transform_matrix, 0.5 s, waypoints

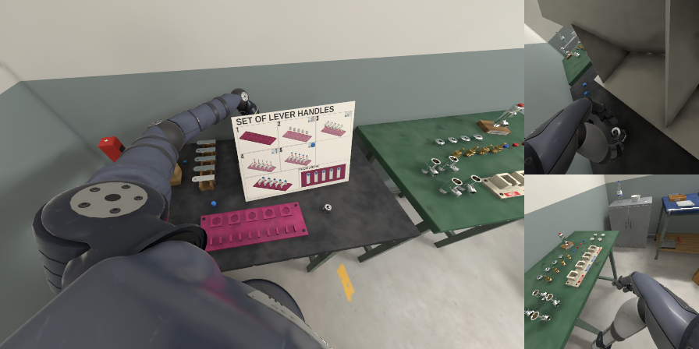R 617 -613 1128, 38 56 -73, 70 -69 -17, 96, tips 15 -12 123, 21 106 124, 4 106 125, -13 107 122, -28 104 102. L 611 371 923, 0 0 -100, -49 87 0, 34, tips 15 -21 124, 24 -70 126, 6 -71 125, -10 -40 66, -21 -39 60. Base. Head 35 52. Camera 112 43 1459, 50 35 -79, 57 -82 0
right matrix: 0.601 0.704 0.378 0.617 0.453 -0.689 0.565 -0.613 0.658 -0.168 -0.734 1.128; gripper: 0.096; thumb: 0.015 -0.012 0.123; index: 0.021 0.106 0.124; middle: 0.004 0.106 0.125; ring: -0.013 0.107 0.122; little: -0.028 0.104 0.102
left matrix: -0.873 -0.487 -0.001 0.611 -0.487 0.873 -0.003 0.371 0.002 -0.002 -1.000 0.923; gripper: 0.034; thumb: 0.015 -0.021 0.124; index: 0.024 -0.070 0.126; middle: 0.006 -0.071 0.125; ring: -0.010 -0.040 0.066; little: -0.021 -0.039 0.060
base: 0.000 0.000 0.000
head: 0.611 0.910

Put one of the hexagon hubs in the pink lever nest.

right matrix: 0.601 0.705 0.378 0.617 0.453 -0.689 0.565 -0.613 0.659 -0.168 -0.734 1.128
left matrix: -0.873 -0.488 -0.001 0.610 -0.487 0.873 -0.002 0.371 0.001 -0.002 -1.000 0.912; gripper: 0.017; thumb: 0.015 -0.030 0.125; index: 0.024 -0.058 0.126; middle: 0.006 -0.063 0.125
